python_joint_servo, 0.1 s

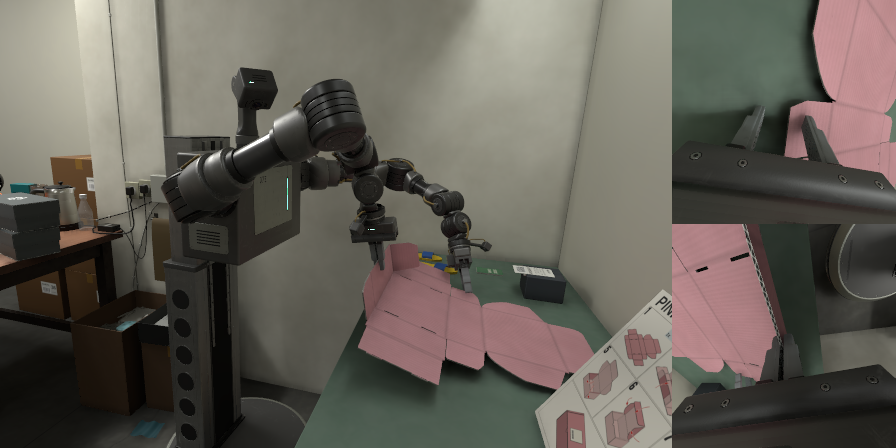R joints 119 8 -106 119 -61 7 109, 445 -18 161, 17 15 -97, -98 -4 -18, 3. L joints 92 39 -110 80 -40 13 -36, 664 237 32, 28 -46 -84, 5 -87 50, 50. Torso joints 657. Base. Camera 663 -970 493, -33 92 -23, 94 34 3
right.servo_j([2.073, 0.142, -1.855, 2.071, -1.066, 0.125, 1.895])
right.gripper.move(0.003)
left.servo_j([1.610, 0.678, -1.927, 1.399, -0.690, 0.235, -0.623])
left.gripper.move(0.050)
torso.move(0.657)
base.move(0.000, 0.000, 0.000)

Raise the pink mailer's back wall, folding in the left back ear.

right.servo_j([2.070, 0.145, -1.855, 2.069, -1.063, 0.126, 1.891])
right.gripper.move(0.001)
left.servo_j([1.609, 0.659, -1.922, 1.391, -0.692, 0.229, -0.612])
